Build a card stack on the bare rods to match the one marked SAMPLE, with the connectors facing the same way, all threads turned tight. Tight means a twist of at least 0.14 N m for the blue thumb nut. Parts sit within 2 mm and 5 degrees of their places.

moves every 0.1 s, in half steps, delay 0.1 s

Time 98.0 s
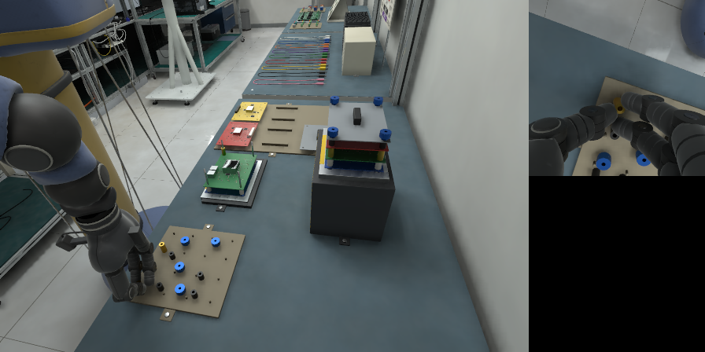C538 R425623330500600500493500600000t500489676i515514679m485505676e355459296

R499442503e456496500
R502428508
R511426520
R524434536501500502500t500505498i500489496
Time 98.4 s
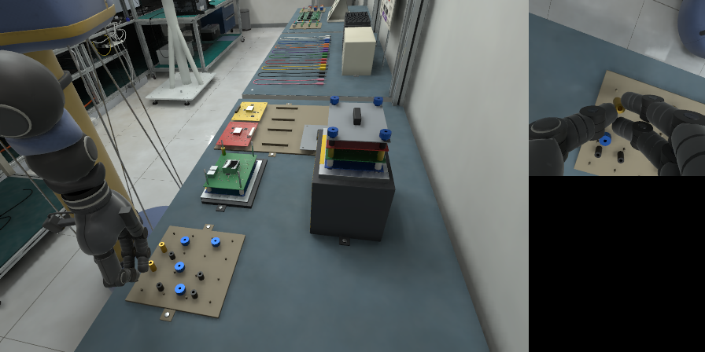C538 R426609331501600500494500600000t500489676i515514679m485505676e345458296

R538446553
R548460564503498503500
R553472573
R556480576503498503500
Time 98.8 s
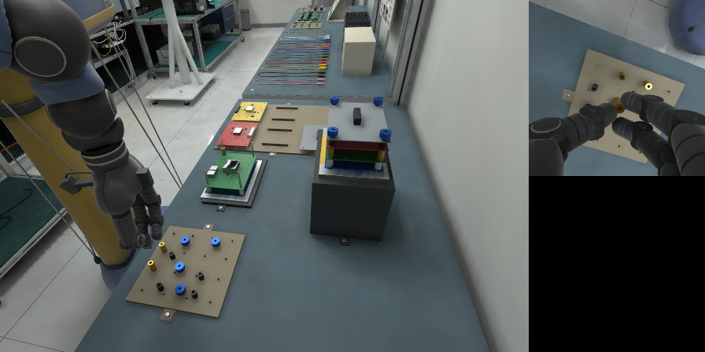C538 R436600344499600502493498600000t500489677i515513679m485505676e355459296

R558488580
R556494581503500501500
R559496584503498501500
R559496584503498503500
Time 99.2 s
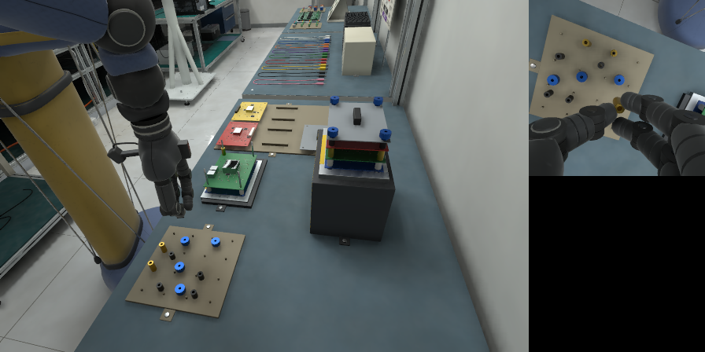C538 R449599362498600504492496600000t500489677i515513679m485505676e376462298

R559498584
R559498584504500501500e599506527
R557496585504498501500e597508532
R559494584e593510533
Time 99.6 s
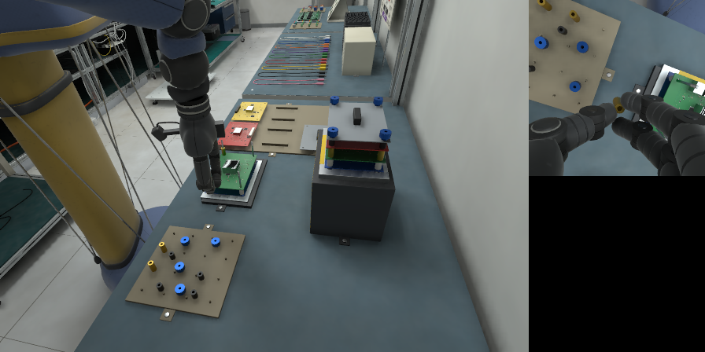C538 R462599380497600506491494599000t500489677i515513679m485505676e399465305

R556498581503498501500e590510536
R551498574
R541496560503500501500
R525496538503500501500
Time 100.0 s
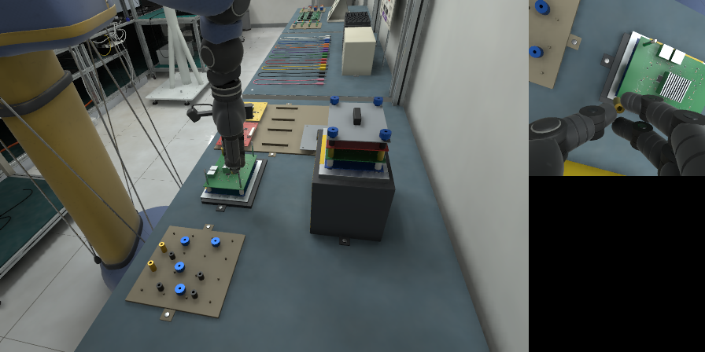C538 R473599395495600507490492599000t500489677i515513679m485505676e417467313

R510496518
hold
hold
hold
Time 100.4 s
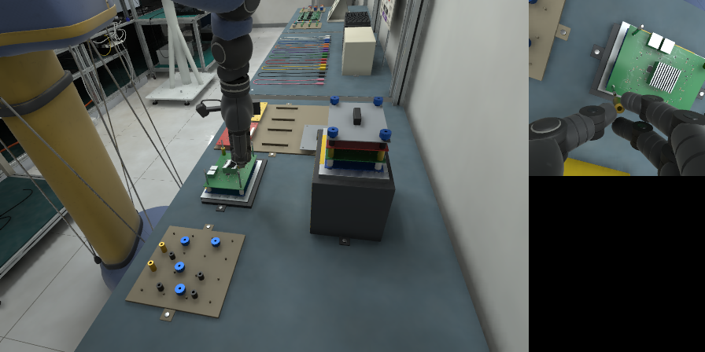C538 R475599398495600508490491599000t500489677i515513679m485505676e419467314

R496500501i500489495
R494504500501500497500
R491506499
R491506499
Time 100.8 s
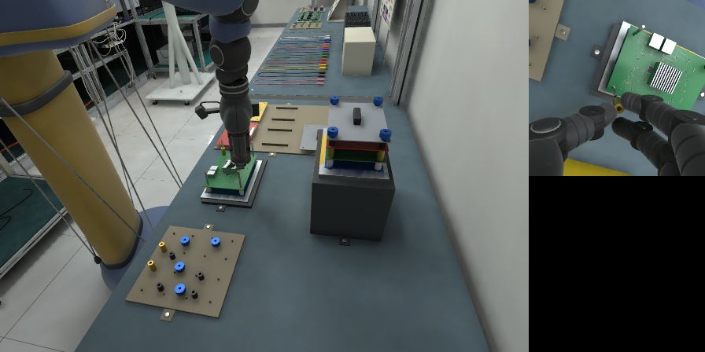C538 R474600397496600509490491599000t500489677i515513678m485505676e417468313

R494506500
R498508501
R498508501
R498506501
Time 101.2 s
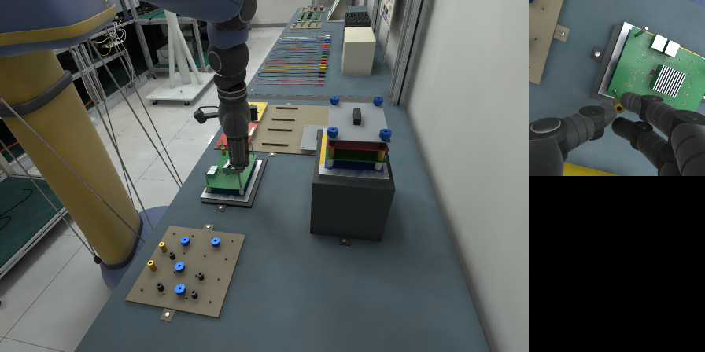C538 R473603397496600509490491599000t500489677i515513678m485505676e417468313

R499502503
hold
hold
hold
R496510501
